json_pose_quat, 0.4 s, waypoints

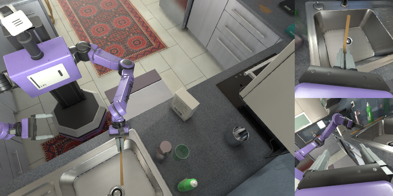R 446 -83 400, 35 93 -7, 89 -36 -27, 94. L 709 175 351, 67 -31 -67, -42 -91 0, 8. Camera 936 146 1318, -38 27 -89, 50 86 5
{"right": {"position": [0.446, -0.083, 0.400], "rotation": [0.460, -0.653, -0.329, -0.503], "gripper": 0.094}, "left": {"position": [0.709, 0.175, 0.351], "rotation": [0.086, 0.894, -0.195, 0.395], "gripper": 0.008}}

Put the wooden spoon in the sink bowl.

{"right": {"position": [0.445, -0.082, 0.401]}, "left": {"position": [0.769, 0.160, 0.310], "rotation": [0.050, 0.940, -0.144, 0.306], "gripper": 0.000}}
